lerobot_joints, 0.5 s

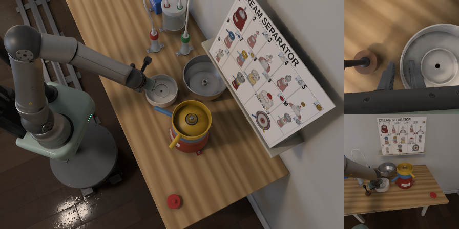R joints -70 18 -37 126 55 35 87, 361 321 823, 4 40 -92, 99 -11 0, 25. Torso joints 376. Base. Camera 647 -172 1934, -11 33 -94, 95 31 -1
{"j1.pos": -69.8, "j2.pos": 17.9, "j3.pos": -37.3, "j4.pos": 126.5, "j5.pos": 55.0, "j6.pos": 35.2, "j7.pos": 86.6, "grip.pos": 22, "t1.pos": 376.4, "forward.pos": 0.0, "left.pos": 0.0, "turn_left.pos": 0.0}

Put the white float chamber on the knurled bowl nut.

{"j1.pos": -69.8, "j2.pos": 17.9, "j3.pos": -37.3, "j4.pos": 126.5, "j5.pos": 54.9, "j6.pos": 35.2, "j7.pos": 86.7, "grip.pos": 0, "t1.pos": 376.3, "forward.pos": -0.1, "left.pos": 0.1, "turn_left.pos": 0.0}
